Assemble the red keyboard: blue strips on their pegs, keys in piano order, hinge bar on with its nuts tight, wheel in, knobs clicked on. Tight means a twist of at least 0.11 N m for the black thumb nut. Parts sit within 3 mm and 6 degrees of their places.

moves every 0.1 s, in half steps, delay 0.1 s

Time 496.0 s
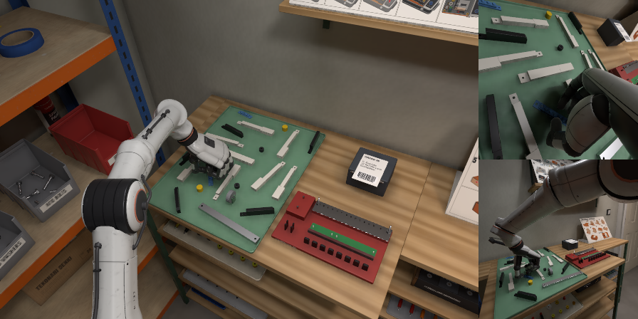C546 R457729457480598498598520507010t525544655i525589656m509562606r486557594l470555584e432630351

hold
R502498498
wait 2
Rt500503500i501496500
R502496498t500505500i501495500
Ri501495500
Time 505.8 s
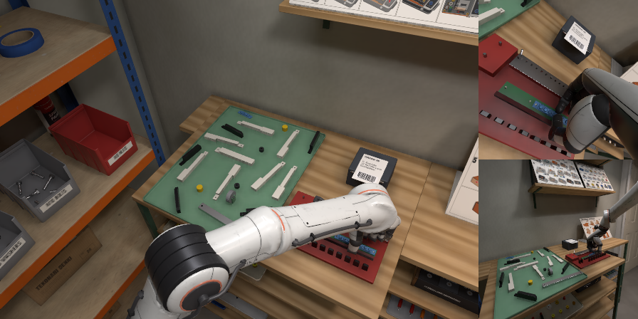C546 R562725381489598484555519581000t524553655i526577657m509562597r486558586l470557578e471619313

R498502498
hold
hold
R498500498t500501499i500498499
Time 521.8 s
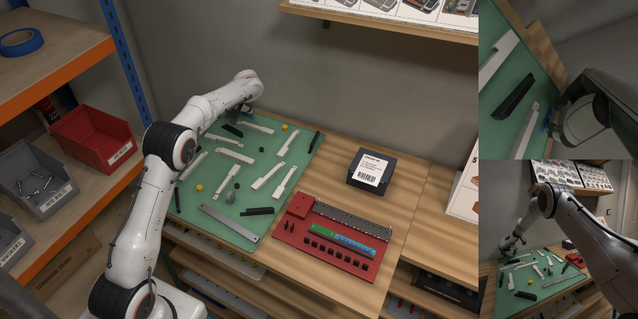C546 R488721531535585539424501565017t522540676i522594678m509561598r486558588l469557579e450637397

Rt499499500i499500500m500499504r500500503l501499503
Rt499494500i499505500m500500503r500500503l500500503
Rt499491501i499508500m500501502
Rr500500502
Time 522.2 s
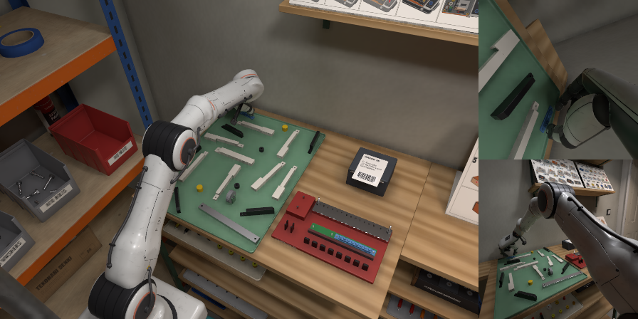C546 R488721531535585539424501565022t521536676i521597678m509561604r486557592l470555584e450637397

Rt500495500
hold
hold
hold
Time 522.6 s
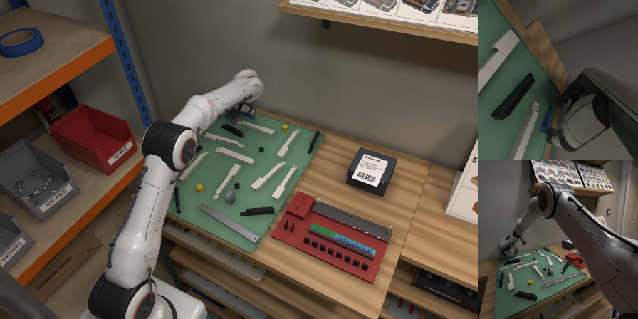C546 R488721531535585539424501565032t521529676i521603678m509562605r486557594l469555584e450637397

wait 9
R500500498500498498500
R500504500
R500508500500498500500
R502510498
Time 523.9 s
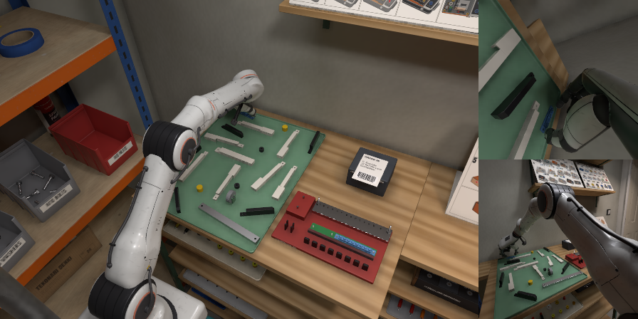C546 R488722532535585540423502564032t521529676i521603678m509562605r486557594l469555584e450638398

R502510498
R500510498
R500508498
R500504498
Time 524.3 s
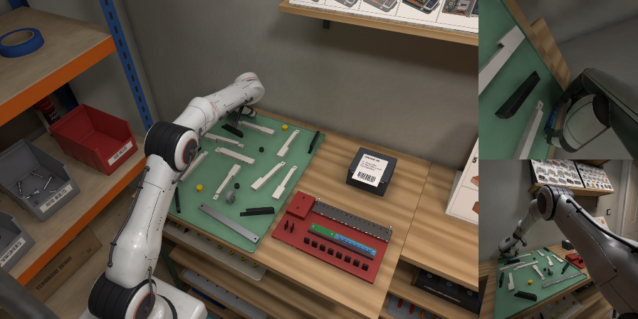C546 R488725532535585540423502564032t521529676i521603678m509562605r486557594l469555584e450638399

R502502498
R500498498i500501500
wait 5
Rt501505500i500495500
R502498498t501511500i500489500
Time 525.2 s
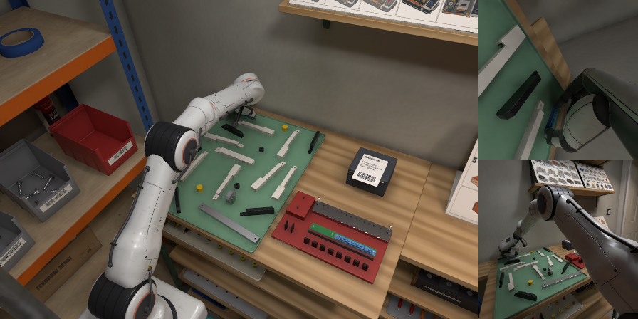C546 R488725532535585540423502564031t521530676i521603678m509562605r486557594l469555584e450638399

Rt500507500i500492500
Rt500503500i500495499m500500499r500500499l501500499
Rt500502499m500500496r500501496l501501497
Ri501497499m500500495r500500496l501501496
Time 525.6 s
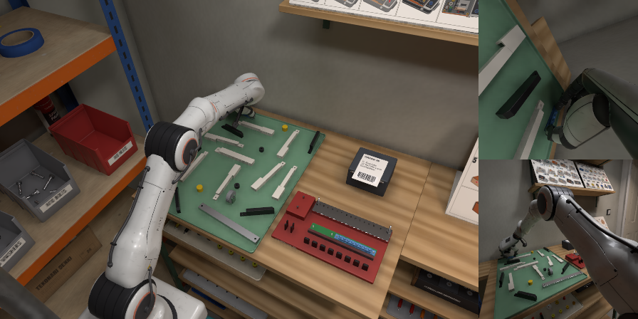C546 R488725532535585540423502564022t521536676i521597678m509562602r486557591l470556582e450639399

Rt501504499i501496499m500500495r500500496
Rt500504500m500500496r500501496l500501497
hold
Rl500500498
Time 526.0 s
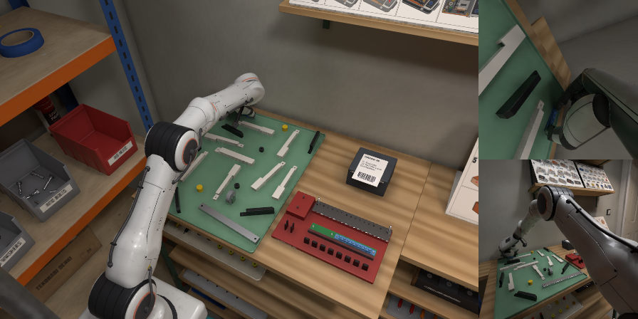C546 R488725532535585540423502564022t521536677i522596678m510562598r486558587l470557579e450639399

hold
R499486496
R499464496
R503438490500504500500
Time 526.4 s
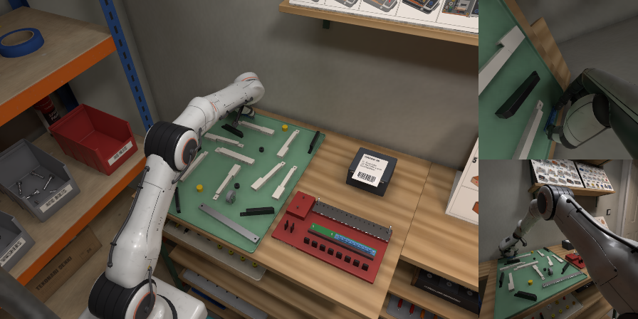C546 R488720531535585540423502564020t521537677i522596678m510562598r486558586l469557578e450637398

R507420473500516500500
R511422458500530500500
R514446450500542500500
R514470448498550500500
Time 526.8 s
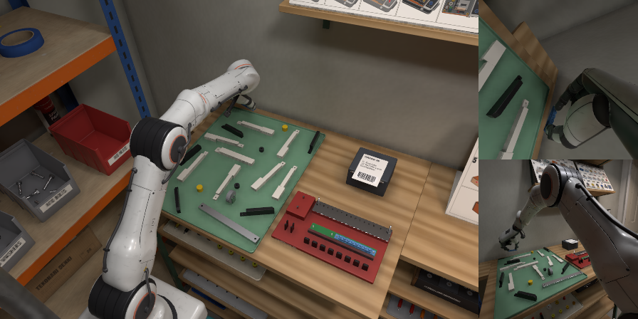C546 R491707523542585532438501578020t521537677i522595678m510562598r486558586l469557578e444626388

R511484456498546500500
R506490467500538498500
R504494469498534498500
R504494469498534498500
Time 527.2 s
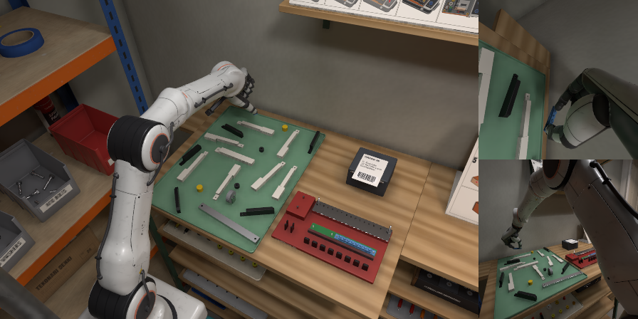C546 R494704514550585516468502595020t521537677i522595678m510562597r486558586l469557578e439619382

R502496469500534498500m499500499
R502498469500534498500
R502496469498534498500i500497500
R504498465498536498500
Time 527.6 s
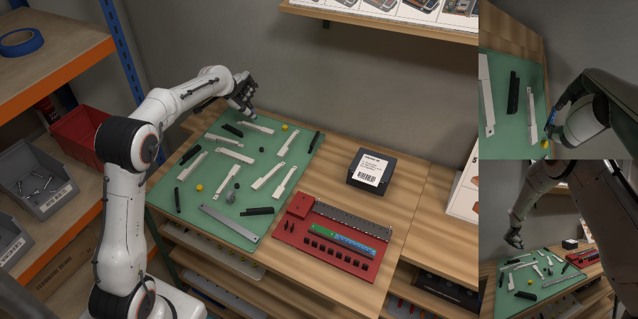C546 R494704507552585502493502600020t521537677i522595678m509562597r486558586l469557578e435617379

R503498459498542498500
R502498455498544498500
R504498449498550498500
R504498439498560498500
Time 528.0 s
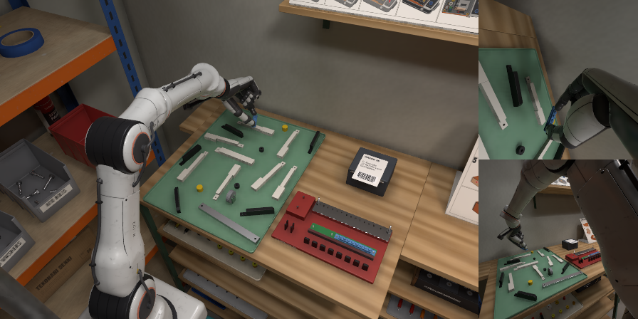C546 R495704497550585486523502597020t521538677i522595678m509562596r486558586l469557578e431615377

R505498431498564498500
R503500429498564498500t500503499i500496499
R505500427496564499500
R503500431496560499500t500501500i499499500m500500509r500499507l501499507
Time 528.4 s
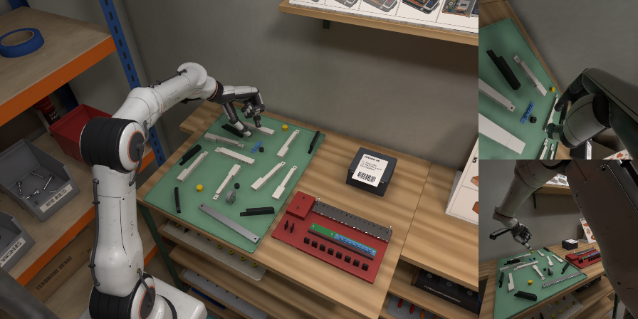C546 R496704481538586465566501575015t521541676i522592677m509562596r486558586l469557578e429615378

R500500456496538499500l501499506
Rt500501500i500499500m500500504r500500503l501500502
Rt500499500i500501500m500501503r500500502l500500501
R500498498500500500500
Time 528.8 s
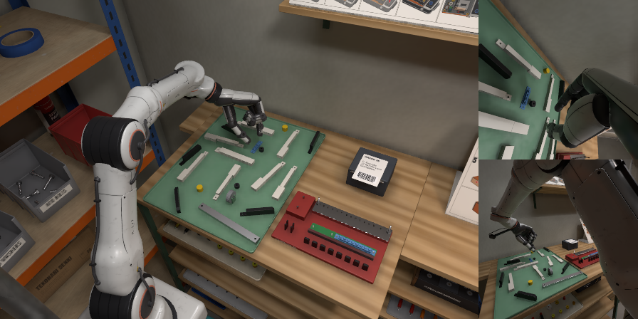C546 R495704475532585459577502564014t521541676i522592678m509562603r486558592l470556583e429616380

Rt500495502i499507502
Rt500482503i499522503
Rt500463503i499532503
Rt500457499i499544497
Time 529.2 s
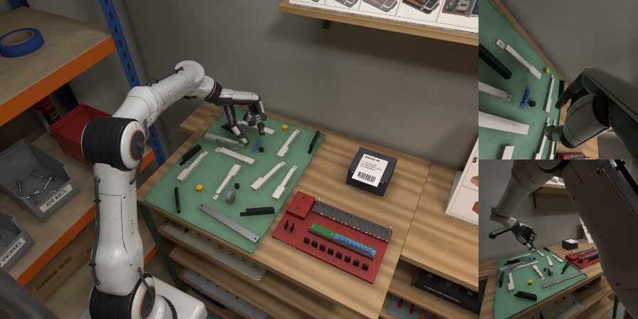C546 R495703475532585459577501564056t521514680i521621681m509562606r486557594l470556584e429616379

Rt500462496i501531496
Rt500478496i501520496
Ri501508498
hold
